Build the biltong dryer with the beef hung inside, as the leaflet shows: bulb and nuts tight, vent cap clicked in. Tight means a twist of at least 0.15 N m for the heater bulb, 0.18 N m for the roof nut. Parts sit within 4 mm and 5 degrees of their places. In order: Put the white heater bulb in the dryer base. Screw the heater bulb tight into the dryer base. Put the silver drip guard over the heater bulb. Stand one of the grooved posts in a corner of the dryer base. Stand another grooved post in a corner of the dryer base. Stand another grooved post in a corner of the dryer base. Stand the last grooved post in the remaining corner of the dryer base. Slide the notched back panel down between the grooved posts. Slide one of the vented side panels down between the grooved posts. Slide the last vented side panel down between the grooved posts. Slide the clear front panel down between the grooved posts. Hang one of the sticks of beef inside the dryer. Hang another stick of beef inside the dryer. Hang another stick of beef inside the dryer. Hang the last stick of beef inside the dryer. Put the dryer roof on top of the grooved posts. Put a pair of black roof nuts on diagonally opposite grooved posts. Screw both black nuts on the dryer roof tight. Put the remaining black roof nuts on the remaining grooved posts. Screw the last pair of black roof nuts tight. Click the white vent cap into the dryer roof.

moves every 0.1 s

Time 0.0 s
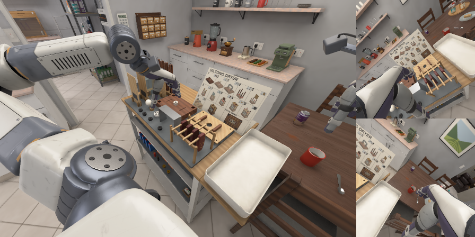C540 R600555316500600500577500564096t515488623i521606624m504606625r487607622l472604602e610524223 L488567357500600500423500436096t515512623i521394624m504394625r487393622l472396602e393530311 E550540

hold
R500498500 L500498500
R500492500e500492500 L500492500e500492500
R500484500e500484500 L500484500e500483500
R500476500e500476500 L500476500e500477500
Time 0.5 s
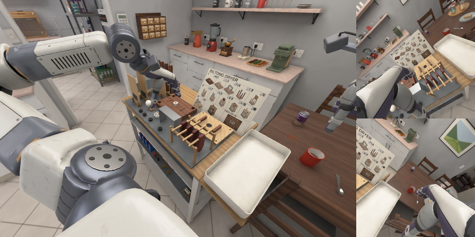C540 R600555316500600500577500564096t515488623i521606624m504606625r487607622l472604602e610524223 L488567357500600500423500436096t515512623i521394624m504394625r487393622l472396602e393530311 E550540

R500472499e499474500 L500472499e500476501
R500471499e499474500 L500471500e500476501
R500474500e500476500 L500475500e500476500
R500476501e500476500 L500476501e500476500
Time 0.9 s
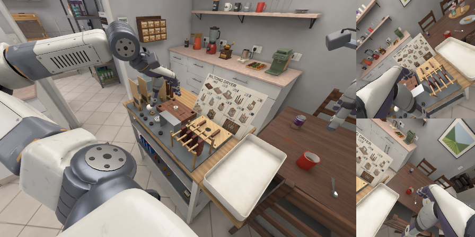C540 R600554316500600500577500564096t515488623i521606624m504606625r487607622l472604602e610523223 L488565357500600500423500436096t515512623i521394624m504394625r487393622l472396602e393530312 E550540

R500477501e500476500 L500476500e500476500
R500477500e500476500 L500476500e500476500
R500476500e500476500 L500476500e500476500
R500478500e500477500 L500479500e500476500
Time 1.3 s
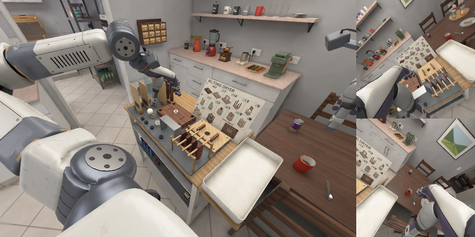C540 R600554316500600500577500564096t515488623i521606624m504606625r487607622l472604602e609523223 L488565357500600500423500436096t515512623i521394624m504394625r487393622l472396602e393530312 E550540

R500483500e502480500 L500484500e499477499
R500492500e502488499 L500492500e500486499
hold
hold
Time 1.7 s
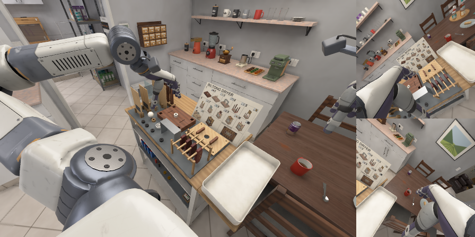C540 R600556316500600500577500564096t515488623i521606624m504606625r487607622l472604602e610524223 L488567357500600500423500436096t515512623i521394624m504394625r487393622l472396602e393530312 E550540

hold
hold
hold
B500501500
B500506500
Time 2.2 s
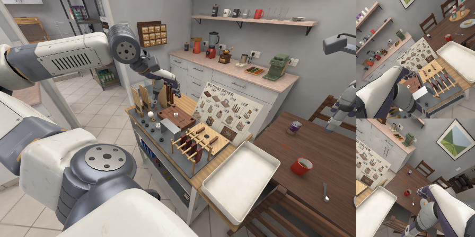C540 R600556316500600500577500564096t515488623i521606624m504606625r487607622l472604602e610524223 L488567357500600500423500436096t515512623i521394624m504394625r487393622l472396602e393530312 E550540

B500513500
B500521500
B500528500
B500535500
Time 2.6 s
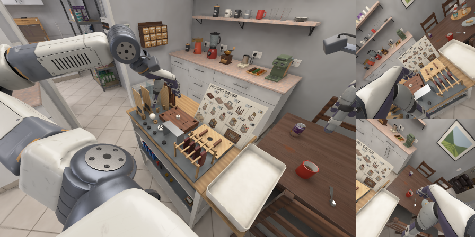C540 R600556316500600500577500564096t515488623i521606624m504606625r487607622l472604602e611524222 L488567357500600500423500436096t515512623i521394624m504394625r487393622l472396602e394530311 E550540

B500542500
B500548500
B500554500
B500558500
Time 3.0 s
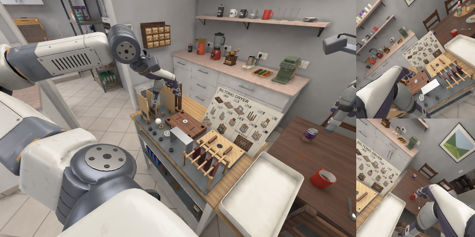C540 R600556316500600500577500564096t515488623i521606624m504606625r487607622l472604602e611524221 L488567357500600500423500436096t515512623i521394624m504394625r487393622l472396602e394530310 E550540

B500563500
B500568500
B500571500
B500574500
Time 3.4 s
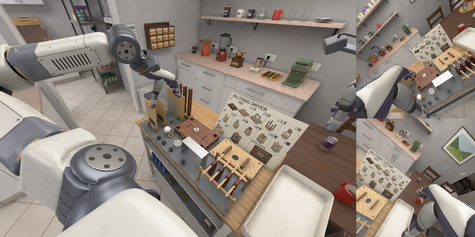C540 R600556316500600500577500564096t515488623i521606624m504606625r487607622l472604602e612524221 L488567357500600500423500436096t515512623i521394624m504394625r487393622l472396602e395530309 E550540

B500574500
B500575501
B500576501
B500577500
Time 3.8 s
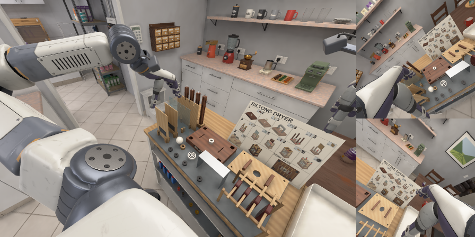C540 R600556316500600500577500564096t515488623i521606624m504606625r487607622l472604602e612524220 L488567357500600500423500436096t515512623i521394624m504394625r487393622l472396602e395530309 E550540

B500574500
B500572500
B500569500
B500566500
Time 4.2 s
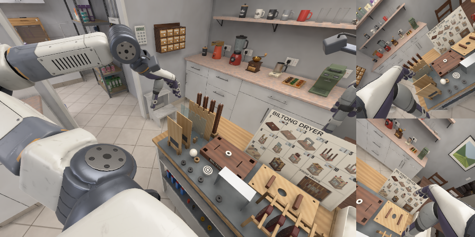C540 R600555316500600500577500564096t515488623i521606624m504606625r487607622l472604602e612524220 L488567357500600500423500436096t515512623i521394624m504394625r487393622l472396602e395530308 E550540

B500563500
B500557500
B500552500
B500546500
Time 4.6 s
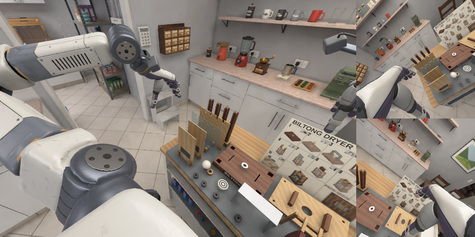C540 R600555316500600500577500564096t515488623i521606624m504606625r487607622l472604602e612524221 L488567357500600500423500436096t515512623i521394624m504394625r487393622l472396602e395530309 E550540

B500540500
B500534500
B500526500
B500519500
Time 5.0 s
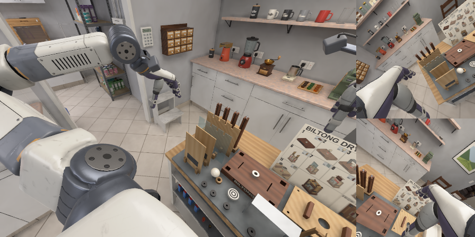C540 R600555316500600500577500564096t515488623i521606624m504606625r487607622l472604602e611524222 L488567357500600500423500436096t515512623i521394624m504394625r487393622l472396602e394530310 E550540

B500511500
hold
hold
hold
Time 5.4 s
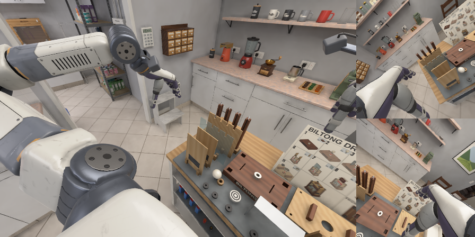C540 R600555316500600500577500564096t515488623i521606624m504606625r487607622l472604602e610524223 L488567357500600500423500436096t515512623i521394624m504394625r487393622l472396602e393530312 E550540

E488503
E463508
E428515
E396522
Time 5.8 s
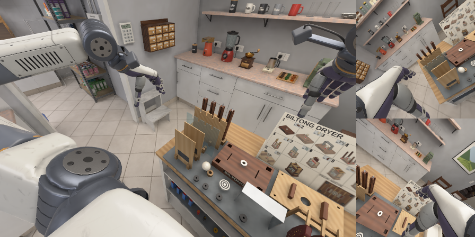C542 R584555332500600500565500576096t515488623i521606624m504606625r487607622l472604602e610523242 L467566354500600500435500424096t515512623i521394624m504394625r487393622l472396602e381529293 E540542

E377527
E376527
E392523
E424516
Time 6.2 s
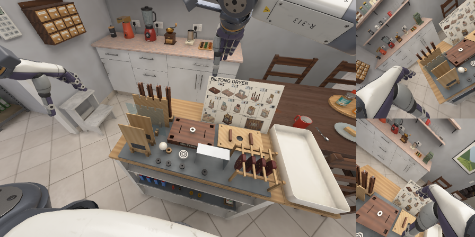C548 R525553362500600500521500598096t515488623i521606624m504606625r487607622l472604602e590521295 L411564326500600500479500402096t515512623i521394624m504394625r487393622l472396602e365527231 E512548

hold
hold
hold
hold
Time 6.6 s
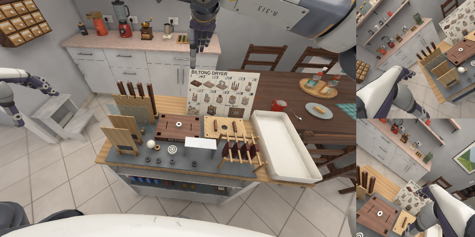C549 R512552364500600500511500599096t515488623i521606624m504606625r487607622l472604602e583521304 L403564317500600500489500401096t515512623i521394624m504394625r487393622l472396602e366527218 E506550

hold
hold
hold
R499500500
R497501499499500501500
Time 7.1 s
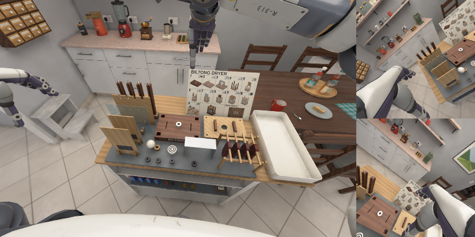C549 R512552364500600500511500599096t515488623i521606624m504606625r487607622l472604602e583521304 L402564317500600500489500401096t515512623i521394624m504394625r487393622l472396602e366527218 E506550

R494503498499499504500
R490506497498498507500e504504500
R486507496496497510500e504504500
R482508494495497513500e504504500
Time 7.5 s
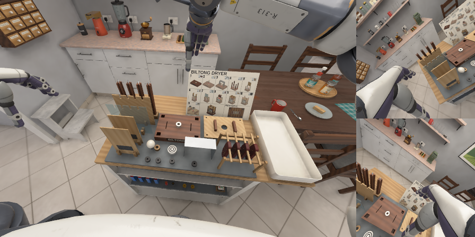C549 R507554363490599496508505600096t515488623i521606624m504606625r487607622l472604602e584522304 L402564317500600500489500401096t515512623i521394624m504394625r487393622l472396602e365527218 E506550

R477508492494496516500e505508501
R473508490493496519500e506510501
R469506488491496523500e506511502
R467503486489497526500e508512501
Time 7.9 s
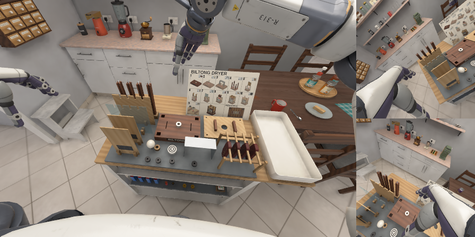C549 R495557358465592485500516599096t515488623i521606624m504606625r487607622l472604602e586525305 L402564317500600500489500401096t515512623i521394624m504394625r487393622l472396602e366527218 E506550

R465499484488498529500e508513501
R465494482486499532500e509516501
R465487482484500534500e509516501
R468480483481502536500e509517501
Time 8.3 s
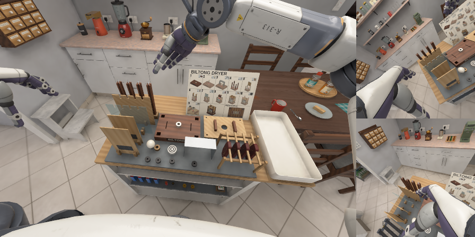C549 R480553351431566469489532594096t515488623i521606624m504606625r487607622l472604602e589531305 L402564317500600500489500401096t515512623i521394624m504394625r487393622l472396602e366527218 E506550

R471474486479504538500e510518500
R476467490476506541500e512520499
R484462495474508542500e511521499
R493459502471510543500e512522498
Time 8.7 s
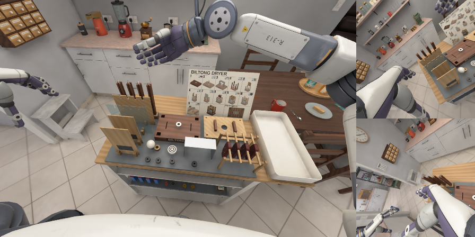C549 R471538347407510464474551582096t515488623i521606624m504606625r487607622l472604602e593538305 L402564317500600500489500401096t515512623i521394624m504394625r487393622l472396602e366527218 E506550

R502458510467512544500e512522497
R513459521465514544500e511523497
R524463529461516545500e512525496
R535468534454516547500
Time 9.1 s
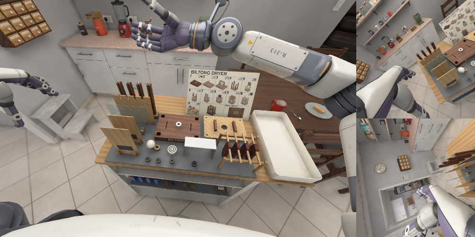C549 R477520357417445494453564561096t515488623i521606624m504606625r487607622l472604602e597546304 L402564317500600500489500401096t515512623i521394624m504394625r487393622l472396602e366527218 E506550

R543474534447513549500
R548482531443509550500
R548494528443507550500
R549507525443505551500e512513492
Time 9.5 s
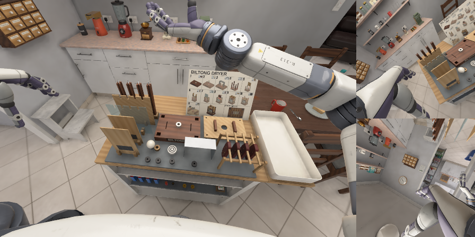C549 R497514371468423556417551523096t515488623i521606624m504606625r487607622l472604602e602553301 L402564317500600500489500401096t515512623i521394624m504394625r487393622l472396602e365527218 E506550

R547519522445505551500e511513492
R546529517447506551500e512513491
R543539511448507550500e511513491
R539547504451509548500e510514491
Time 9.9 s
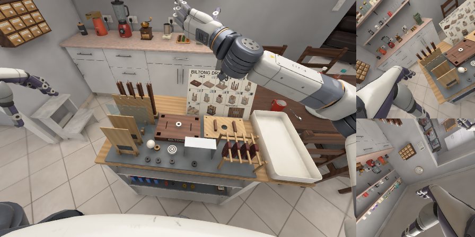C549 R516528378512474596401497511096t515488623i521606624m504606625r487607622l472604602e607557297 L402564317500600500489500401096t515512623i521394624m504394625r487393622l472396602e366527218 E506550

R535550497454511546500e510513491
R531553489456513545500e509510491
R527555482458515542500e509509491
R524552477460517539500e507508492
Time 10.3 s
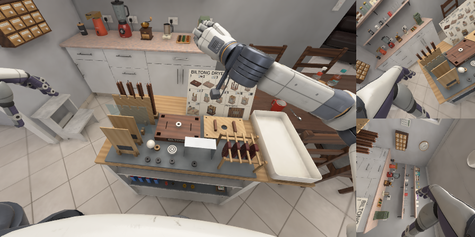C549 R528551373524541588420457542096t515488623i521606624m504606625r487607622l472604602e611562294 L402564317500600500489500401096t515512623i521394624m504394625r487393622l472396602e366527218 E506550

R521550472463519534500e506508493
R519547468466520531500e507507492
R517543466469521527500e508507492
R516537465472521524500e507506492
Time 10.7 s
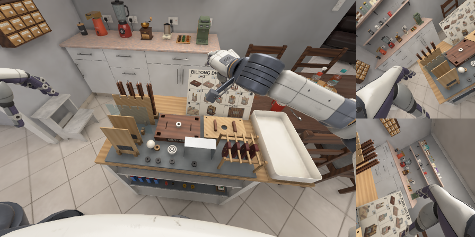C549 R535570360517582554455458578096t515488623i521606624m504606625r487607622l472604602e614565290 L402564317500600500489500401096t515512623i521394624m504394625r487393622l472396602e366527218 E506550

R515533464474521520500e506506493
R514529464476520516500e505504494
R513526466479519513500e505504494
R512521470482518510500e503503496
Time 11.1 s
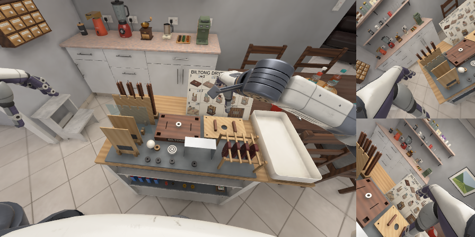C549 R540582345507597523486478596096t515488623i521606624m504606625r487607622l472604602e616568287 L402564317500600500489500401096t515512623i521394624m504394625r487393622l472396602e366527218 E506550

R511517473484516508500e503502496
R510514476486514506500e502502497
R509511479489512505500e503502496
R507509482492510503500e503502497
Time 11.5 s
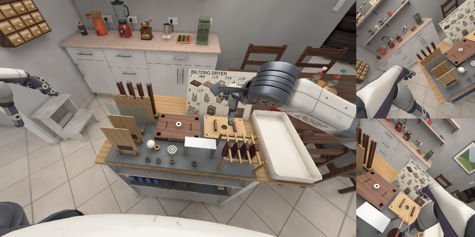C549 R544588335501600506505494600096t515488623i521606624m504606625r487607622l472604602e618568285 L402564317500600500489500401096t515512623i521394624m504394625r487393622l472396602e366527218 E506550

R506506486494508502500
R504504491495505501500
R502502495
hold
